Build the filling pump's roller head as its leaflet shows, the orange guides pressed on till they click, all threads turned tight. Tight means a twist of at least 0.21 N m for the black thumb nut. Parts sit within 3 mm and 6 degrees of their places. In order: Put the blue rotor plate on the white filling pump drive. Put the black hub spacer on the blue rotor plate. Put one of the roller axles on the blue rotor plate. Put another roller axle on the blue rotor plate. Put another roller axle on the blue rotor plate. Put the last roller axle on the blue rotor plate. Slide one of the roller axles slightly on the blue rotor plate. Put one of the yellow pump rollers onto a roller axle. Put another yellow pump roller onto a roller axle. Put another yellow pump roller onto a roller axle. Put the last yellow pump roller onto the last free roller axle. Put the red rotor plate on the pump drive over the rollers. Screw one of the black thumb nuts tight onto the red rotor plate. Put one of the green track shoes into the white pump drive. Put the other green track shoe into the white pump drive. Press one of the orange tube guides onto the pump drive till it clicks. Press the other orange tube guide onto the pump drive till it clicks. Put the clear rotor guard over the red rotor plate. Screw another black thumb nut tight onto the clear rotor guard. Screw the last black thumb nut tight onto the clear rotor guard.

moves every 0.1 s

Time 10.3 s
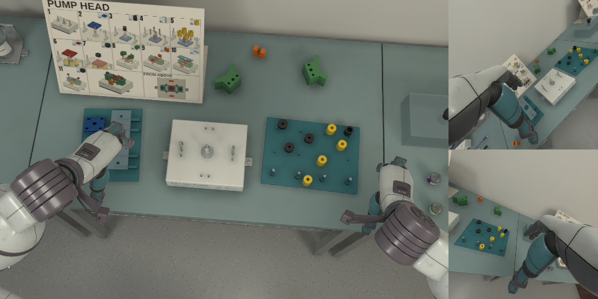C571 R587780315500600500536500593119t521486652i530630654m506630655e669756226 L445767327501600500464500407119t521514652i530370654m506370654e357788267

hold
B501501505
B504504519
B507507539
B510511555
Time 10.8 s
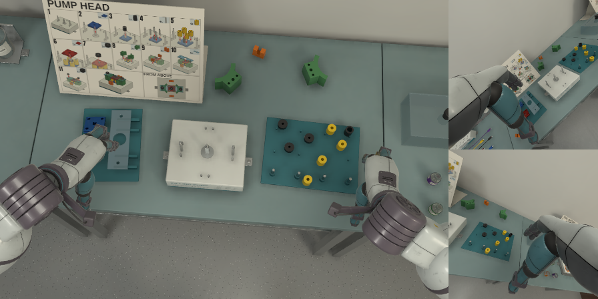C571 R577780323500600500530500596119t521486652i530630654m506630655e666756236 L434767324500600500470500405119t521514652i530370654m506370654e352788261

B512513565
B512514567
B511512562
B509510549
B506506531
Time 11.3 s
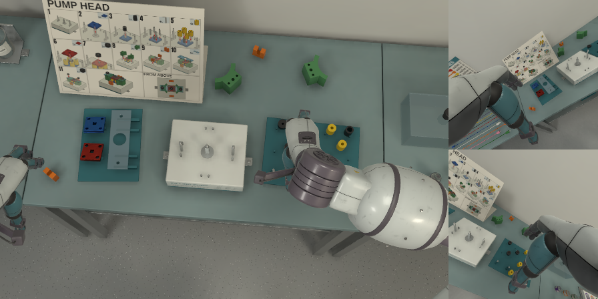C571 R540780341501600499509500600119t521486652i530630654m506630655e645756276 L400768313501600500490500400119t521514652i530370654m506370654e334789233

hold
hold
hold
hold
hold
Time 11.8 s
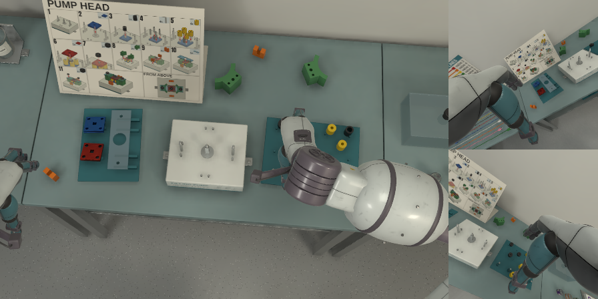C571 R540780342500600500509500600119t521486652i530630654m506630655e643756279 L400767313501600500491500400119t521514652i530370654m506370654e332788231

hold
hold
hold
hold
Li499500500m500503500
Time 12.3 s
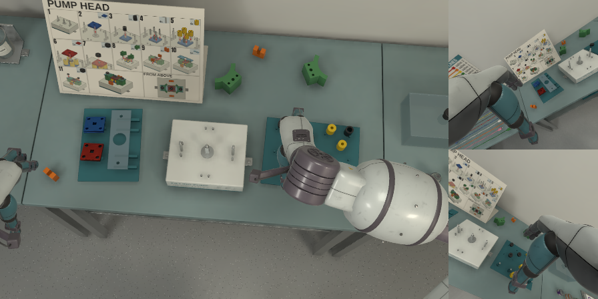C571 R539780342500600500509500600119t521486652i530630654m506630655e643756279 L400767313501600500491500400119t521514652i530370654m506370654e332788230

Li497500500m500524497
Li494500500m501558479
Li493500499m502568450
Lm502548445
Lm502519461
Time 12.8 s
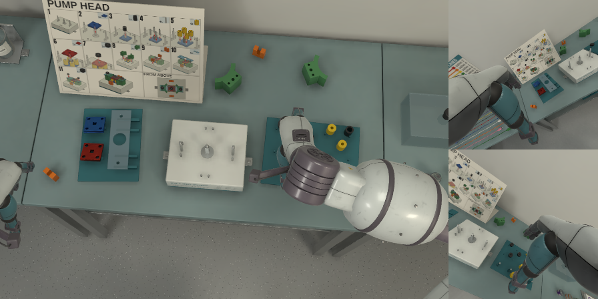C571 R539780342500600500509500600119t521486652i530630654m506630655e643756279 L400767313501600500491500400084t521514652i522374654m508444602e332788230

Lm501504484
Lm500501495
Li499501500
R503505503500499501500 L501504505500498501500t500496501i499504500m500500499
R508513506500498502500 L503509512500494502500t500493501i500507500
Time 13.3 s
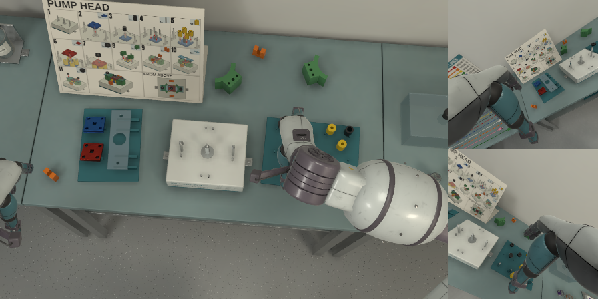C571 R539780342500600500508500600119t521486652i530630654m506630655e643757279 L399768313501600500492500400080t521513652i521379655m508446593e332788230

R515524512500496504500 L506517522500489503500t500490501i500507499
R521533516500494506500 L509523530500484504500t500490501i500507499
R526544520500491508500e530540476 L511529538500478506500t500489500i500507499
R527551521500489510500e532543470 L512533543500472508500t500489500i500508500
R524553518500489511500 L512534544499470509500t500489500i500510500
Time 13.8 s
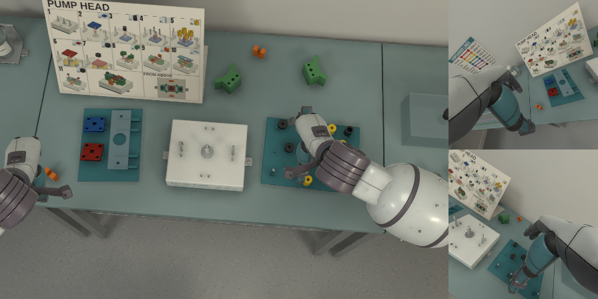C571 R549798350490599498495501600119t521486652i530630654m506630655e655773271 L403780329493600497524499403058t522497653i522391655m508446593e335769232

R519551515500490510500 L511532543499470508500t500490500i500505500
R513544510500493508500 L510530541499471508500t500496500i500505500
R507533506500495505500 L509530541498470507500t500497500e548433551
R502522502501497503500 L509530541497470507500t500497500e554444560
R500512501 L509532542495469506500t500496500i500504500m500500499
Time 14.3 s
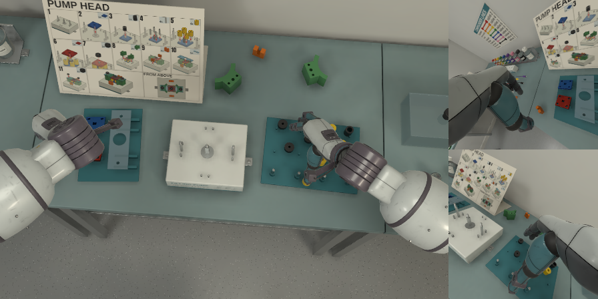C571 R554818354479598496483500599119t521486652i530630654m506630655e662787263 L409797351484597483573500432044t522487653i522399655m508446593e356732254

L509534543495468506500t500501500i500501500m500500499
R500500500500500501500 L509538544494467506500t500499500m501500500
L508541543494468505500m500500501
L507543539494470503500i500499500
L506543532494474502500
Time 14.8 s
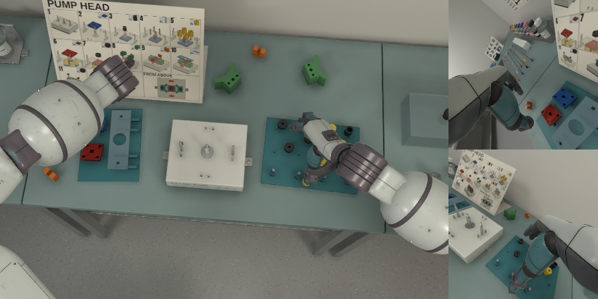C571 R554818354478598496483500599119t521486652i530630654m506630655e662788262 L413816370491593465597500476043t522486653i522400655m509446593e386727290

R499500500 L503539522495479501500
L502533514497485501500
L500523506499491501500
L500515502499495500500
L500506500500497500500
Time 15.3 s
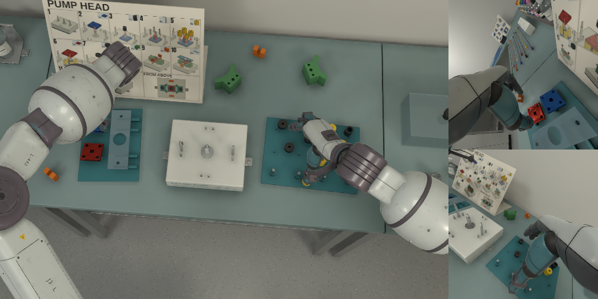C571 R554818354478598496483500599119t521486652i530630654m506630655e662788262 L414831376499591458600501501043t522486653i522399655m508446593e395736304

hold
hold
hold
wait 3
L498508500
L497516499500501499500
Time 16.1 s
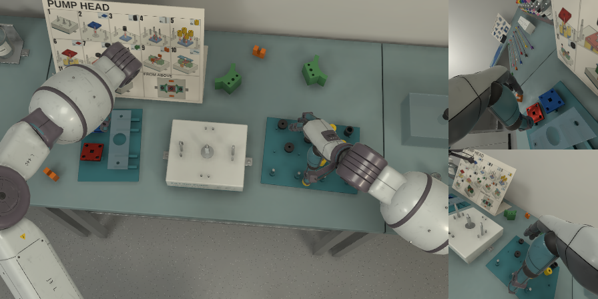C571 R554818354478598497483500599119t521486652i530630654m506630655e662788262 L414833376500591458600501502043t522486653i522399655m508446593e396737304

L495526499501501499500
L495530499
L496531499501500499500e493516505
L498527500e489520504
L499520500e489519503
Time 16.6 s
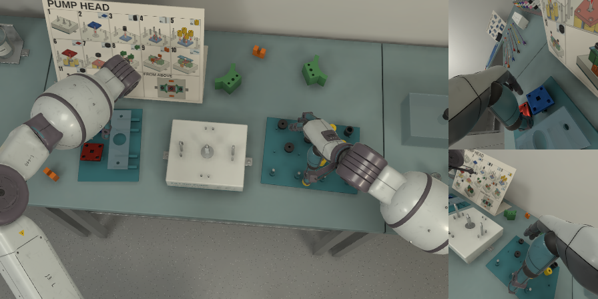C571 R554818354478598497483500599119t521486652i530630654m506630655e662788262 L413847376501591459600499501043t522486653i522399655m508446593e392744307

L500514500e491516502
L503507500
L506502500
L508499500
L507499500
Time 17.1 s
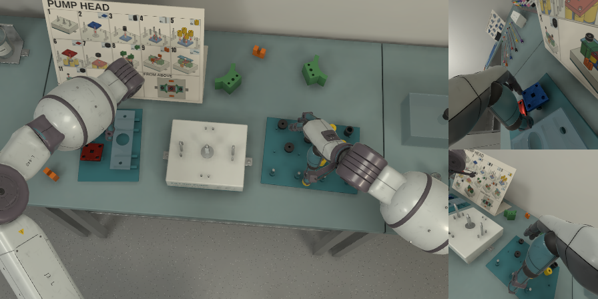C571 R554818354478598497483500599119t521486652i530630654m506630655e662788262 L415849375501591459600499501042t522485653i522399655m508446593e391748308

L504499504
R500500500 L501499509
L500498513
L499498514
L499498512
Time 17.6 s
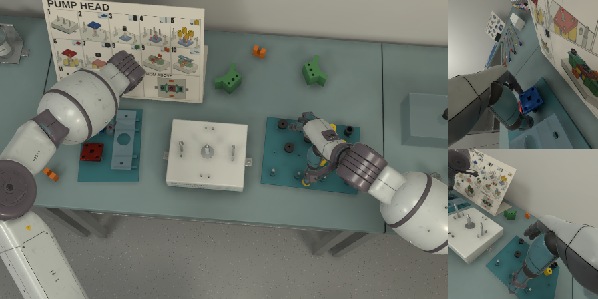C571 R554818354478598497483500599119t521486652i530630654m506630655e662788262 L415848380501591459600499502042t522485653i522399655m508446593e394749310

L499498509
L500499505
hold
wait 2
Lt500497500i500503500
Lt500495500i500505500
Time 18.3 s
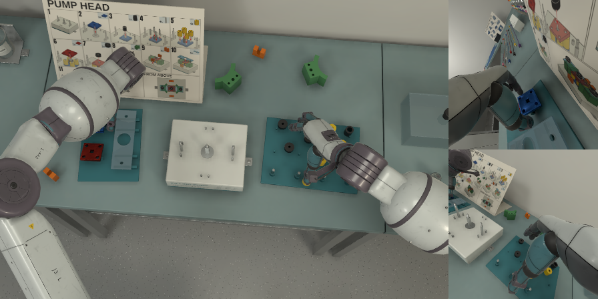C571 R554818354478598497483500599119t521486652i530630654m506630655e662788262 L415848382501591459600499502042t522485653i522400655m508446593e396750311

hold
Lt500496500i500505500
Lt500496500i500505500
Li500505500
Lt500501500i500501500
Lt500490498i501511498m500500498
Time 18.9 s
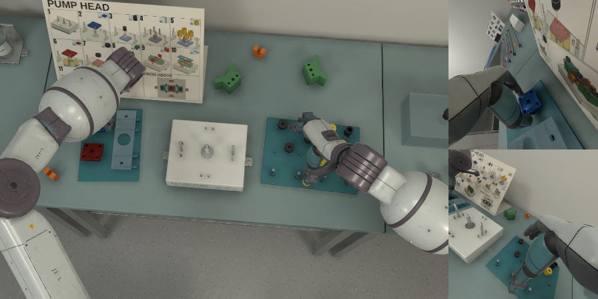C571 R554818354478598497483500599119t521486652i530630654m506630655e662788262 L415848382501591459600499502033t522480654i522406655m508446593e396750311

Lt501478496i503521496m500501496
Lt502470493i504529493
Lm500500496
Rm500499500 Lt502470494i504529493m500500496
Ri497500500m500482500 Lm500500496
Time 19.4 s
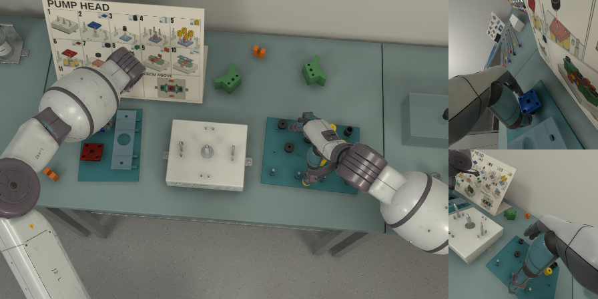C571 R554818354478598497483500599119t521486652i530630654m506630654e662788262 L415848382501591459600499502030t522477653i522408654m508446588e396750311

Ri494500500m500450485 Lm500500496
Ri493500499m502433457
Ri494500499m503446442 Lm500500496
Rm503474455
Ri499500500 Lm500500496
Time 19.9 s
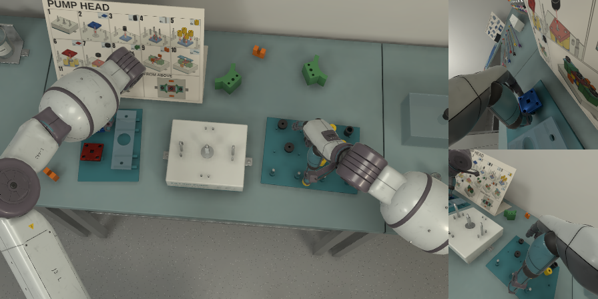C571 R554818354478598497483500599086t521486652i522629653m508556600e662788262 L415848382501591459600499502030t522477653i522408654m508446582e396750311

Rm500498493
Lm500499498
Rm500500499
hold
hold
Rt500502501i500492502 L501490500501502500500
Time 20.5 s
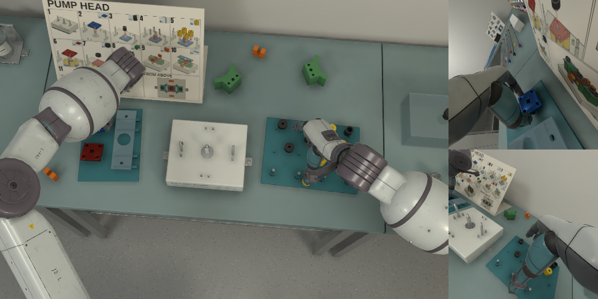C571 R554818354478598497483500599085t521486652i522629653m509554593e662788262 L415848382501591459600499501030t522477653i522408654m508445579e396750311

Rt500505501i500488502 L504479499501504500500
Rt500508501i500486501 L514468496503510500500
Rt500511501i500488500 L527464492504517500500
Rt500512501i500490500 L543463488506525499500e497471482
Ri500490500 L554467484507530498500e489483483
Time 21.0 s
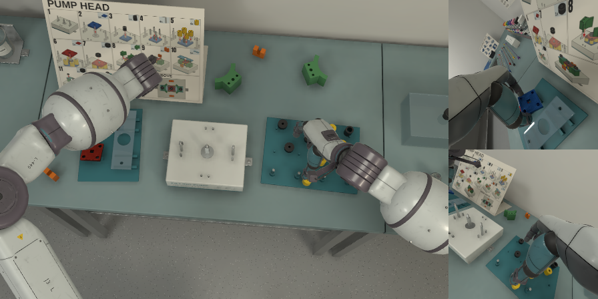C571 R554818354478598496483500599061t522501654i522609655m509554593e662788262 L427832379491594467596499473030t522477653i522408654m508445579e395739305

Rt500505498i500489500 L559472483507533497500e486488483
Rt500506499i500489500 L558475483507535496500e489488484
Rt500508500i500489500 L558477483507536495500e486494486
Rt499510500i500489500 L557478483507536493500e481503488
Rt500511500i501489500 L556480483505536492500e481505489
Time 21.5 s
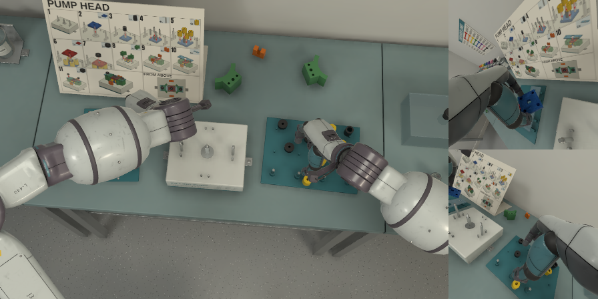C571 R554818354478598496483500599044t522510653i522594655m509554593e662788262 L453821372484598486567501426030t522477653i522408654m508445579e388735298

Rt500511500i500495500 L555481484504536491500e485502489
Rt500511500i500495500 L557482484503535491500e487502491
Rt500511500i500497500 L558485484503533491500e491503495
Rt500511500 L554493486502529491500e496507501
Rt500502500i500496500 L547502488500524492500e498509505
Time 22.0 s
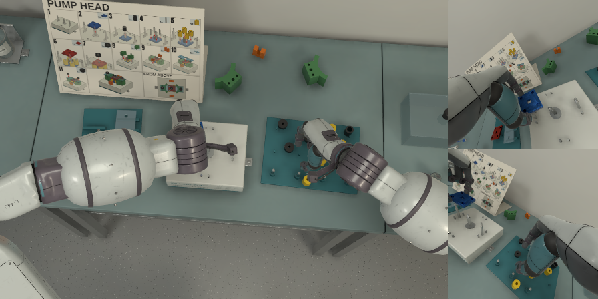C571 R554818354478598497483500599022t521528653i522586655m509554593e662788262 L484812363494600500511501401030t521477653i522408654m508445579e384735295

Rt501511498i502486497m500500497 L533512492499518494500
Rt500501500i500501500m499500500 L521518496499514495500
Rt500502500i500501500m500500501 L509519498500509496500
Ri499508502 L503516499500506497500
hold
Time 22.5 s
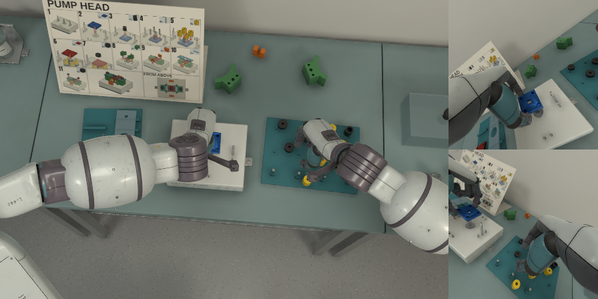C571 R554818354478598497483500599018t522531653i523584655m509554593e662788262 L492820361499600501492501400030t521477653i522408654m508445579e383740298

L500503501
hold
hold
hold
hold
hold
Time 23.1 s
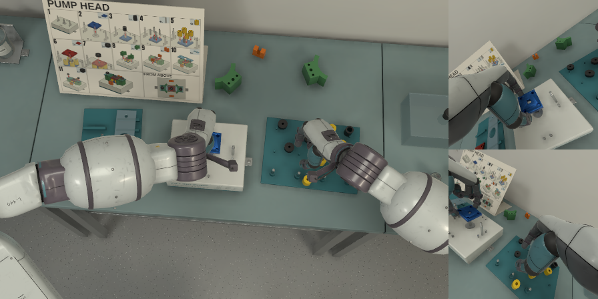C571 R554818354478598497483500599019t522531653i523585655m509554593e662788262 L492820362500600501492501400030t521477653i522408654m508445579e383741298

L496504499499500496500
L493508498499501492500
L491513498499501488500
L492514498499501488500
L496515499499501491500
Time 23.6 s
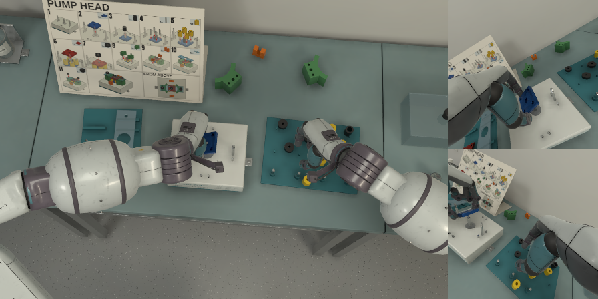C571 R554818354478598497483500599019t522531653i523585655m509554593e662788262 L490824361513599499491501400030t521477653i522408654m508445579e374748294

L499512500
L501507500499500498500
hold
hold
hold
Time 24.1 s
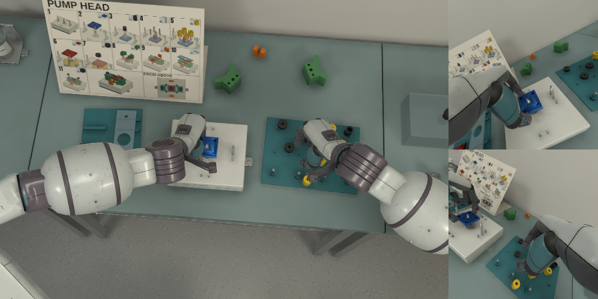C571 R554818354478598497483500599019t522531653i523585655m509554593e662788262 L490827361518598498491500400030t521477653i522408654m508445579e372751294

hold
L500506500e499506502
Re500495499 L500513499
L500519499t504471493m500499499
L501518500
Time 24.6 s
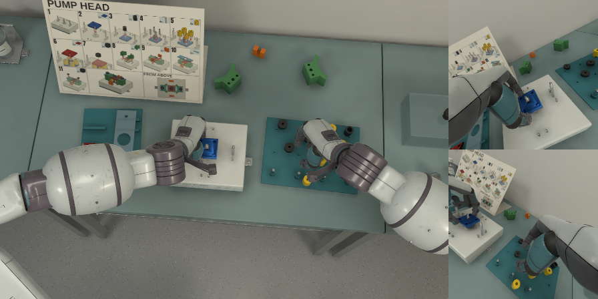C571 R554818354478598496483500599019t522531653i523585655m509554593e662787262 L490831361518598498491500400030t521477653i522408654m508445579e372753295

L501516500
L501511500
hold
hold
L501501500501500500500
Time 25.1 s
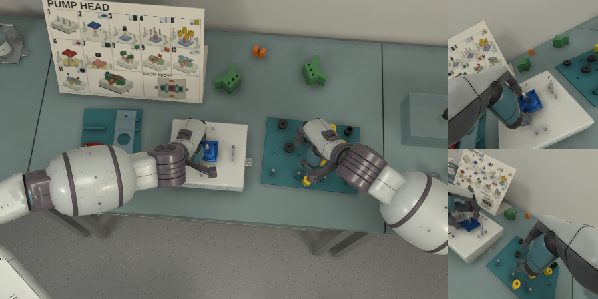C571 R554818354478598497483500599019t522531653i523585655m509554593e662787261 L490836361518598498491500400031t522477653i522407654m508444578e372755296

hold
hold
hold
Lt501485498i502515498
Lt501500500i500501500
L500500500t500501500i500499500
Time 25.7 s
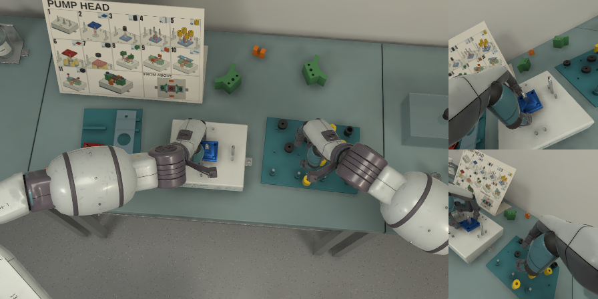C571 R554818354478598497483500599019t522531653i523585655m509554593e662787261 L490836361517598499491500400032t521478653i521406655m508444578e372755296

Lt500501500
Lt500501500
Lt500501500i500500499
Lt500505500i500496500m500500501
Lt500508500i500493500m500501506
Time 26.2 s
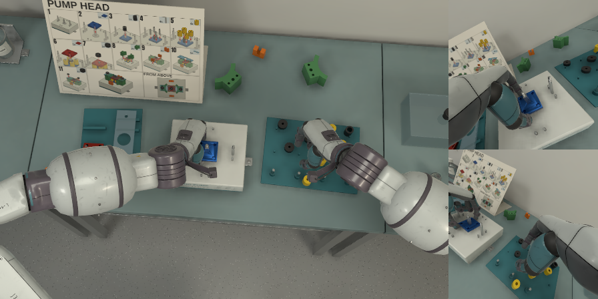C571 R554818354478598497483500599019t522531653i523585655m509554593e662787261 L490836361518598499491500400037t521481653i521403654m508444579e372755296

Lm500501507
Lt500506500i500498500m500500507
R504501503500498499500 L500496500i500501500m500500508
R512504509500496499500 L500487500t500501500m500500507
R522508517501491497500 L497480500500501500500t500498500e495495492
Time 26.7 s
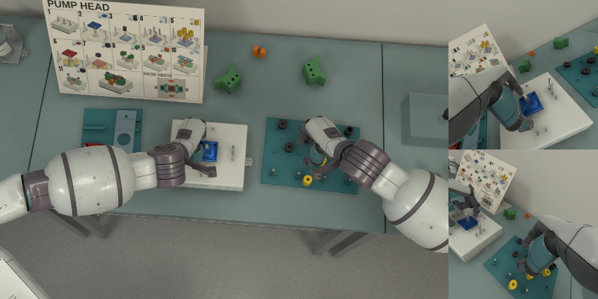C571 R557819357480598496479500598019t522531653i523585655m509554593e662787261 L490833361518598499491501400045t521488653i521400654m508445591e372754295

R533511524501484496500 L490478500500502500500t500497500m500500503e489498487
R540514531502478494500 L475482501499503500500t500497500e477505478
R545514535503474493500 L458484502499504499500
R547516536504472493500 L445488502499506498500
R548516536505471493500 L438488502500507498500
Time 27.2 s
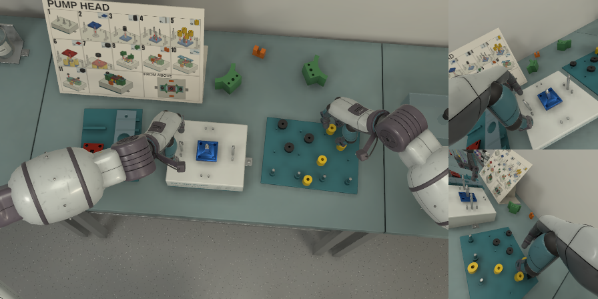C571 R579827373492600494441500581019t522531653i523585655m509554593e662792262 L472824361519598497483500401042t521485653i521400654m508445593e359757282

R545516534506474494500e492508514 L437489501499508498500e460530453
R539514529505479495500 L438489502499508499500
R531511523504485496500 L439490502499508499500
R521507516502490497500 L442490502499507499500
R513504509501495498500 L449491501499506499500
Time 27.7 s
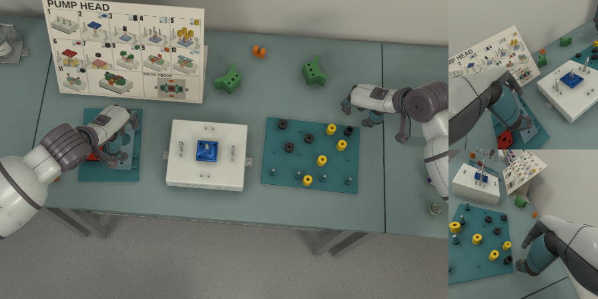C571 R596832385499600499420500560019t522531653i523585655m509554593e659796268 L442819362521598494470501405042t521485653i521400654m508445593e342771260

R506502504 L462494501499504499500
R502501501 L477496501
L491498500
hold
hold
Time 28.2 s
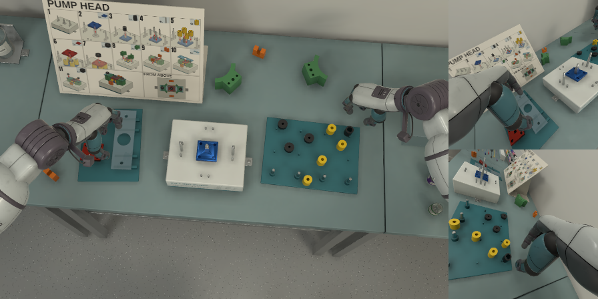C571 R597833385500600500420500559019t522531653i523585655m509554593e658796269 L433817362521597493468501405042t521485653i521400654m508445593e339775254

hold
hold
R497507497
R495514493501499500500
R494523490
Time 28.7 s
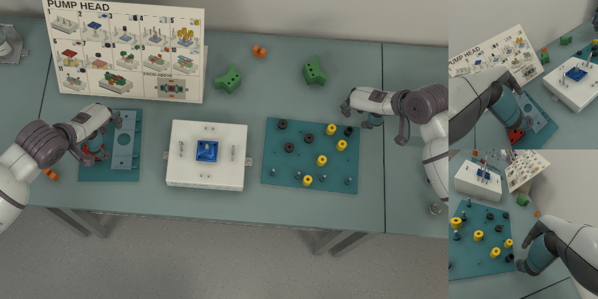C571 R595836384500600500419500559019t522531653i523585655m509554593e659797268 L433817362521598493468500405042t521485653i521400654m508445593e339775254

R494526491e505507491 L500500500
R496527493e504505493
R498522497
R499516499
R499510500
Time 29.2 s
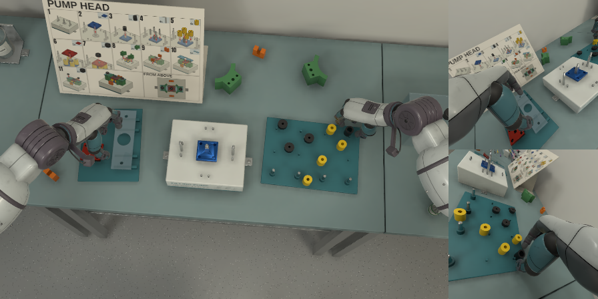C571 R594847381500600500419500559019t522531653i523585655m509554593e660800265 L433817362521598493468500405042t521485653i521400654m508445593e339775254

R500505499
R500502499
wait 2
Rt500503500i501495499
Rt500505500i501493500
hold
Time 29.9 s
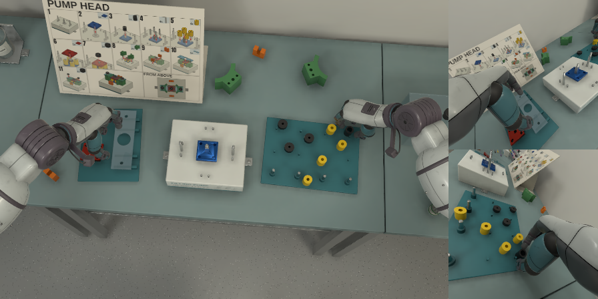C571 R594848381500600500419500559015t522533653i523581655m509554593e660801265 L433817362521598493468500405042t521485653i521400654m508445593e339775254

Rt500504500i500496500
Rt499503500i500494500
Rt499503500i500494500
Rt500499500i500499500
Rt501503499i501497498m500500499
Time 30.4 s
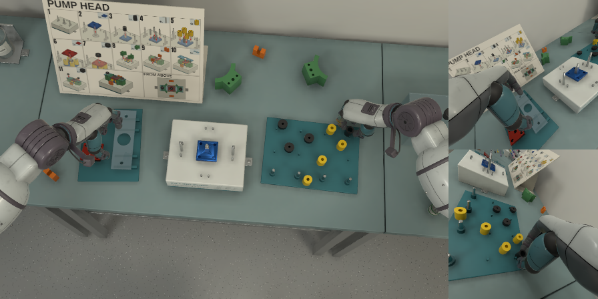C571 R594848381500600501419500559009t521536653i523576656m509554593e660801265 L433817362521598493468500405042t521485653i521400654m508445593e339775254

Rt501507498i501494497m500499496
Rt501509498i501493498
Rm500500496
Rm500500496
Ri501493498m500500496
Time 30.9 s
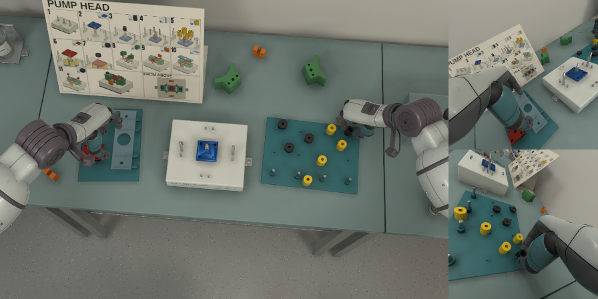C571 R594848381500600500419500559007t521538653i524575655m509554588e660801265 L433817362521598493468500405042t521485653i521400654m508445593e339775254

R500495500m500500496 Lt500501500i500499500
R499486500
R495475499t502507498i501493498m500500496
R489467498
R478462496m500500496
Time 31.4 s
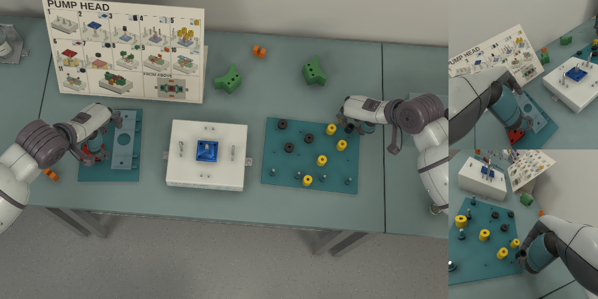C571 R592840381500600501419500559007t521537653i524575655m509554582e660799266 L433817362521598493468500405043t521485653i521399654m508445593e339775254

R465462494e493483512
R453467491e491483514 Le500502500
R446472490500499500500m500501498e489485517
R442480489e486490521
R441483489e486490520
